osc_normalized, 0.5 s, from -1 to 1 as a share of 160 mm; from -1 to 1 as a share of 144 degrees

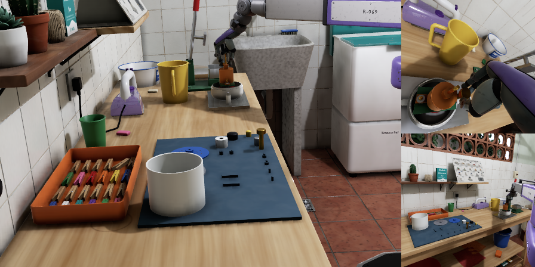R 315 -736 146, -3 7 -100, 47 -88 -8, 16, tips 14 32 122, 25 63 123, 6 62 123, -8 30 73, -16 31 64. Base. Camera 1371 894 513, -47 -82 -32, -86 51 -6

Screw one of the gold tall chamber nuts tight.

[0.001, -0.002, -0.001, -0.003, 0.000, -0.083, 0.59, -0.023, -0.130, 0.045, 0.015, 0.077, 0.019, 0.000, 0.067, 0.023, 0.001, 0.001, 0.012, -0.002, 0.001, 0.021, 0.000, 0.000, 0.000]
